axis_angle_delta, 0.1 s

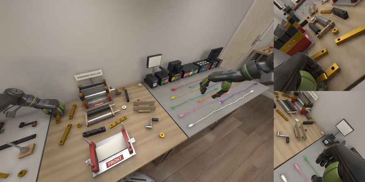R 453 -307 237, 1 0 -100, 64 77 0, 30, tips 15 24 124, 21 69 125, 4 69 125, -12 69 122, -28 71 109. L 416 544 17, 0 0 -100, -42 91 0, 16, tips 15 -30 125, 21 -61 126, 4 -60 126, -13 -64 121, -28 -63 109. Base. Camera 105 7 546, 74 6 -67, 8 -100 0

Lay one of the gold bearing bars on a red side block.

right position: 0.0 0.0 0.0; gripper: 3.0; thumb: 0.0 -0.1 0.0; middle: 0.0 0.0 0.0; little: 0.0 -0.1 0.0
left position: 0.0 0.0 0.0; gripper: 1.3; thumb: 0.0 -0.2 -0.1; index: 0.0 0.3 -0.1; middle: 0.0 0.1 -0.1; ring: 0.0 0.6 0.0; little: 0.1 0.8 0.0
base: 0.0 0.0 0.0
